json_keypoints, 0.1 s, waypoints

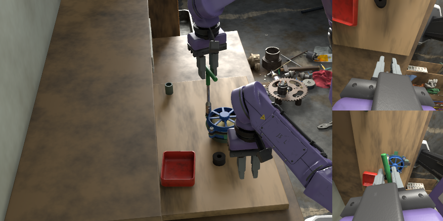R 494 -108 217, 0 1 -100, -94 -34 0, 24. L 415 201 131, 0 0 -100, -100 -6 0, 21. Base. Camera 538 1027 982, 6 -78 -62, -100 -1 -7
{"right": {"points": [494.2, -108.2, 336.7, 515.1, -100.0, 216.8, 473.7, -115.2, 216.6]}, "left": {"points": [415.1, 200.6, 251.3, 395.0, 199.7, 131.3, 435.9, 201.9, 131.4]}, "base": [0.0, 0.0, 0.000]}

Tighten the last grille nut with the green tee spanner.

{"right": {"points": [494.7, -108.4, 357.1, 515.3, -100.0, 237.1, 473.9, -115.2, 237.1]}, "left": {"points": [415.6, 200.6, 251.2, 395.4, 199.5, 131.2, 436.2, 202.1, 131.3]}, "base": [0.1, 0.1, 0.000]}
